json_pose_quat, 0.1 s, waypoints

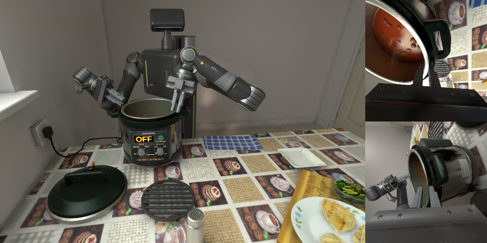R 487 99 997, -24 87 -43, 13 -41 -90, 15. L 407 339 990, 37 -4 -93, -30 94 -16, 12. Camera 995 812 1281, -73 -54 -42, -60 80 0
{"right": {"position": [0.487, 0.099, 0.997], "rotation": [0.529, -0.837, -0.120, 0.065], "gripper": 0.015}, "left": {"position": [0.407, 0.339, 0.990], "rotation": [0.184, -0.167, 0.967, -0.052], "gripper": 0.012}}

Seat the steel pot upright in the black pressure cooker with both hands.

{"right": {"position": [0.486, 0.099, 0.998], "rotation": [0.529, -0.838, -0.114, 0.060]}, "left": {"position": [0.406, 0.339, 0.993], "rotation": [0.187, -0.177, 0.965, -0.054], "gripper": 0.000}}
